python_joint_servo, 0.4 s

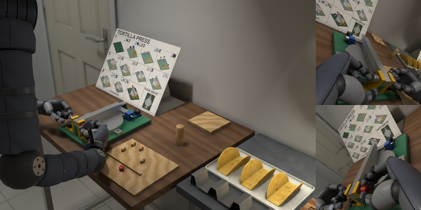R joints -17 25 -27 89 138 -35 -47, 325 -36 73, -6 99 -12, 100 6 0, 10, tips 15 33 124, 24 57 125, 6 58 125, -10 41 66, -21 39 59. L joints -19 40 -41 101 5 15 89, 304 64 74, 6 -95 -31, -100 -6 0, 9, tips 16 -29 124, 15 -64 126, 7 -43 74, -10 -40 66, -21 -39 60. Torso joints 921. Base. Camera -185 -988 699, 59 66 -46, 75 -66 0
right.servo_j([-0.305, 0.431, -0.478, 1.545, 2.417, -0.617, -0.825])
right.gripper.move(0.010)
right.move_thumb(0.015, 0.033, 0.124)
right.move_index(0.024, 0.057, 0.125)
right.move_middle(0.006, 0.058, 0.125)
right.move_ring(-0.010, 0.041, 0.066)
right.move_little(-0.021, 0.039, 0.059)
left.servo_j([-0.332, 0.695, -0.712, 1.765, 0.092, 0.269, 1.550])
left.gripper.move(0.009)
left.move_thumb(0.016, -0.029, 0.124)
left.move_index(0.015, -0.064, 0.126)
left.move_middle(0.007, -0.043, 0.074)
left.move_ring(-0.010, -0.040, 0.066)
left.move_little(-0.021, -0.039, 0.060)
torso.move(0.921)
base.move(0.000, 0.000, 0.000)

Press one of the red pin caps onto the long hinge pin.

right.servo_j([-0.307, 0.438, -0.470, 1.543, 2.421, -0.627, -0.823])
right.gripper.move(0.000)
right.move_thumb(0.017, 0.046, 0.120)
right.move_index(0.022, 0.048, 0.123)
right.move_middle(0.006, 0.051, 0.122)
right.move_ring(-0.010, 0.041, 0.061)
right.move_little(-0.020, 0.041, 0.055)
left.servo_j([-0.328, 0.692, -0.717, 1.765, 0.090, 0.265, 1.550])
left.gripper.move(0.010)
left.move_thumb(0.016, -0.030, 0.124)
left.move_index(0.015, -0.065, 0.126)
left.move_little(-0.021, -0.040, 0.059)
